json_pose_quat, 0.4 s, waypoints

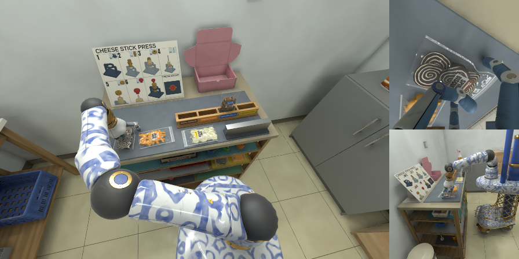R 390 503 821, 18 1 -98, 97 17 18, 92, tips 0 27 98, 58 34 146, -58 34 147. Base. Camera 12 154 1438, 58 2 -82, 4 -100 0
{"arm": {"position": [0.390, 0.503, 0.821], "rotation": [0.067, 0.642, 0.761, 0.062], "gripper": 0.092, "thumb": [0.000, 0.027, 0.098], "index": [0.058, 0.034, 0.146], "middle": [-0.058, 0.034, 0.147]}, "base": [0.000, 0.000, 0.000]}

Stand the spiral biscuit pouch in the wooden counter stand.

{"arm": {"position": [0.388, 0.504, 0.821], "rotation": [0.065, 0.656, 0.749, 0.064], "thumb": [0.000, 0.027, 0.097], "index": [0.058, 0.034, 0.147], "middle": [-0.058, 0.034, 0.146]}}
